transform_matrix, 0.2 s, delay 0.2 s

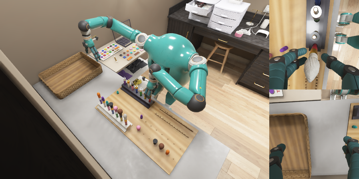R 415 -460 266, 0 0 -100, 0 100 0, 126, tips 0 -75 146, 12 74 147, -12 74 147. L 338 69 131, 6 -1 -100, -100 0 -6, 31, tips 0 24 145, 12 -24 147, -12 -23 146. Base. Camera 881 430 955, -47 -45 -76, -67 74 -2
right matrix: -1.000 0.004 -0.001 0.415 0.004 1.000 -0.003 -0.460 0.001 -0.003 -1.000 0.266; gripper: 0.126; thumb: 0.000 -0.075 0.146; index: 0.012 0.074 0.147; middle: -0.012 0.074 0.147
left matrix: -0.001 -0.998 0.061 0.338 -1.000 0.000 -0.014 0.069 0.014 -0.061 -0.998 0.131; gripper: 0.031; thumb: 0.000 0.024 0.145; index: 0.012 -0.024 0.147; middle: -0.012 -0.023 0.146
base: 0.000 0.000 0.000

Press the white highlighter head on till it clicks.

right matrix: -1.000 0.004 -0.002 0.416 0.004 1.000 -0.003 -0.460 0.002 -0.003 -1.000 0.266
left matrix: 0.000 -1.000 0.000 0.339 -1.000 0.000 -0.006 0.068 0.006 0.000 -1.000 0.099; gripper: 0.037; thumb: 0.000 0.028 0.146; index: 0.012 -0.027 0.147; middle: -0.012 -0.027 0.147
